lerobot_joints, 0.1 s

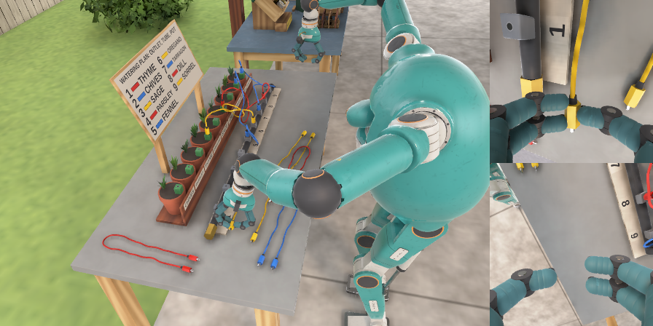R joints 62 105 -43 112 108 -90 49, 368 -424 224, 1 2 -100, 94 -35 0, 26, tips 0 -23 130, 12 21 131, -12 21 131. L joints 89 77 -94 110 -109 62 -117, 496 326 53, 29 12 -95, -96 -3 -29, 7, tips 0 14 128, 12 -11 131, -12 -10 130. Torso joints 472. Base. Camera 195 1022 933, 25 -72 -65, -96 -25 -8
{"right_j1.pos": 62.5, "right_j2.pos": 104.9, "right_j3.pos": -42.8, "right_j4.pos": 112.2, "right_j5.pos": 107.8, "right_j6.pos": -90.3, "right_j7.pos": 49.1, "right_grip.pos": 21, "right_thumb_x.pos": 0.0, "right_thumb_y.pos": -22.6, "right_thumb_z.pos": 129.9, "right_index_x.pos": 11.5, "right_index_y.pos": 20.7, "right_index_z.pos": 130.8, "right_middle_x.pos": -11.5, "right_middle_y.pos": 21.2, "right_middle_z.pos": 130.6, "left_j1.pos": 88.9, "left_j2.pos": 77.3, "left_j3.pos": -93.6, "left_j4.pos": 110.1, "left_j5.pos": -109.4, "left_j6.pos": 61.8, "left_j7.pos": -117.3, "left_grip.pos": 6, "left_thumb_x.pos": 0.0, "left_thumb_y.pos": 13.9, "left_thumb_z.pos": 128.0, "left_index_x.pos": 11.5, "left_index_y.pos": -10.6, "left_index_z.pos": 130.7, "left_middle_x.pos": -11.5, "left_middle_y.pos": -10.4, "left_middle_z.pos": 130.4, "t1.pos": 471.8, "forward.pos": 0.0, "left.pos": 0.0, "turn_left.pos": 0.0}

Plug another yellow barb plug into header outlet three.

{"right_j1.pos": 62.5, "right_j2.pos": 104.9, "right_j3.pos": -42.8, "right_j4.pos": 112.2, "right_j5.pos": 107.8, "right_j6.pos": -90.3, "right_j7.pos": 49.1, "right_grip.pos": 21, "right_thumb_x.pos": 0.0, "right_thumb_y.pos": -22.8, "right_thumb_z.pos": 130.0, "right_index_x.pos": 11.5, "right_index_y.pos": 20.6, "right_index_z.pos": 130.8, "right_middle_x.pos": -11.5, "right_middle_y.pos": 21.9, "right_middle_z.pos": 131.3, "left_j1.pos": 92.9, "left_j2.pos": 72.3, "left_j3.pos": -93.0, "left_j4.pos": 117.4, "left_j5.pos": -120.4, "left_j6.pos": 77.5, "left_j7.pos": -90.8, "left_grip.pos": 0, "left_thumb_x.pos": 0.0, "left_thumb_y.pos": -0.9, "left_thumb_z.pos": 117.9, "left_index_x.pos": 11.5, "left_index_y.pos": 4.3, "left_index_z.pos": 121.2, "left_middle_x.pos": -11.5, "left_middle_y.pos": 4.5, "left_middle_z.pos": 121.0, "t1.pos": 471.7, "forward.pos": 0.0, "left.pos": 0.0, "turn_left.pos": 0.0}
